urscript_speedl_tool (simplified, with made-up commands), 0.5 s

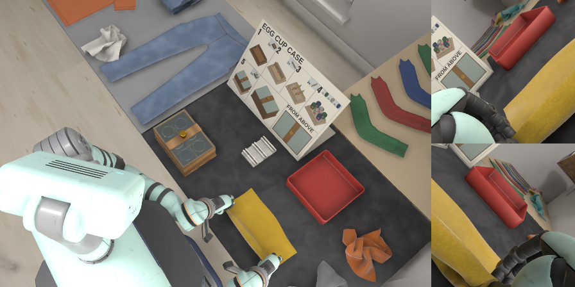R 160 1179 157, 13 99 10, 79 -17 59, 0, tips 14 38 102, 18 49 104, 4 47 103. L 30 1180 333, 14 99 10, -79 17 -59, 0, tips 14 -37 102, 17 -48 104, 4 -48 104. Base. Camera 1228, 0 90 43, 100 0 0

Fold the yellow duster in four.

right: speedl(in_tool([0.000, -0.055, 0.041, -0.01, 0.00, 0.00]), a=5)
right: rq_move(255)
right: set_thumb([0.000, -0.006, 0.002])
right: set_index([0.000, 0.003, 0.002])
right: set_middle([0.000, 0.000, 0.000])
left: speedl(in_tool([-0.001, 0.055, 0.039, 0.01, 0.00, 0.00]), a=5)
left: rq_move(255)
left: set_thumb([-0.001, 0.004, 0.003])
left: set_index([0.000, 0.000, 0.000])
left: set_middle([0.000, 0.000, 0.000])
set_base([0.000, 0.000, 0.000])
